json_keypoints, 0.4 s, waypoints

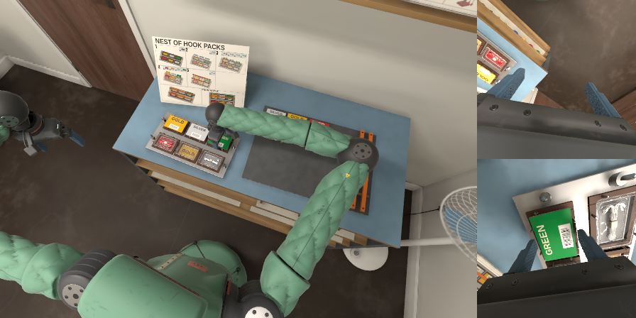R 678 1 43, 0 0 -100, -98 22 0, 74. L 445 470 291, 0 0 -100, -34 94 0, 110. Base. Camera 214 -148 1000, 37 5 -93, 17 -99 2
{"right": {"points": [678.0, 0.6, 163.3, 724.0, -9.3, 43.2, 632.0, 11.0, 43.3]}, "left": {"points": [444.8, 470.3, 410.8, 423.1, 531.4, 290.7, 466.9, 409.0, 290.9]}, "base": [0.0, 0.0, 0.000]}

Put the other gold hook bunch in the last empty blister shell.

{"right": {"points": [686.3, -33.5, 212.0, 732.2, -44.4, 92.1, 640.2, -24.0, 92.0]}, "left": {"points": [445.0, 470.4, 410.6, 423.3, 531.7, 290.7, 466.9, 409.2, 290.6]}}
